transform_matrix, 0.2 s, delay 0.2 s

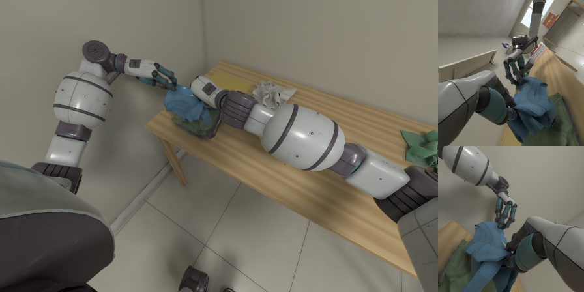R 644 314 978, 54 37 -76, 20 82 54, 1, tips 20 43 154, 34 63 155, 7 66 156. L 648 472 979, 47 -44 -76, -8 84 -53, 0, tips 20 -46 154, 29 -66 156, 6 -65 156. Base. Head 26 54. Camera 199 32 1390, 52 25 -81, 44 -90 0
right matrix: -0.817 0.198 0.542 0.644 0.441 0.819 0.366 0.314 -0.371 0.538 -0.757 0.978; gripper: 0.001; thumb: 0.020 0.043 0.154; index: 0.034 0.063 0.155; middle: 0.007 0.066 0.156
left matrix: -0.877 -0.077 0.474 0.648 -0.311 0.844 -0.438 0.472 -0.367 -0.531 -0.764 0.979; gripper: 0.000; thumb: 0.020 -0.046 0.154; index: 0.029 -0.066 0.156; middle: 0.006 -0.065 0.156
base: 0.000 0.000 0.000
head: 0.452 0.949

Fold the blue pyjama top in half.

right matrix: -0.855 0.252 0.452 0.620 0.439 0.817 0.374 0.317 -0.276 0.518 -0.810 0.981; gripper: 0.000; thumb: 0.024 0.074 0.141; index: 0.029 0.044 0.146; middle: 0.007 0.053 0.150
left matrix: -0.910 -0.131 0.393 0.623 -0.309 0.846 -0.434 0.474 -0.276 -0.516 -0.811 0.980; thumb: 0.025 -0.078 0.141; index: 0.028 -0.042 0.146; middle: 0.007 -0.054 0.150
